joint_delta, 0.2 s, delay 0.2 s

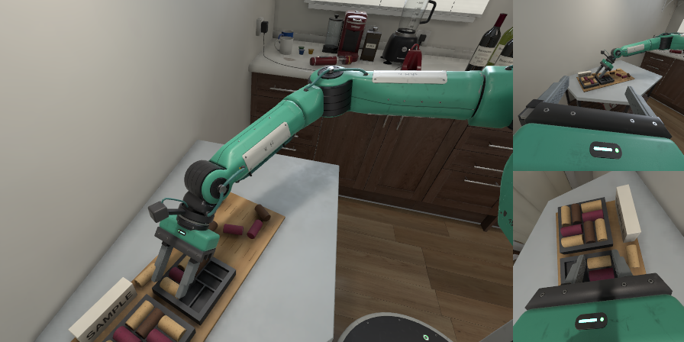R joints 81 17 -99 70 -79 37 -24, 729 64 53, 23 61 -75, 94 -35 0, 51. L joints -15 38 53 128 114 -73 136, 408 422 295, 68 -72 -13, -73 -67 -12, 110. Torso joints 651. Base. Camera 542 306 554, 10 -77 -63, -99 -16 4

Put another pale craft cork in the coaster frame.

R496504536438538531437481 B500500500
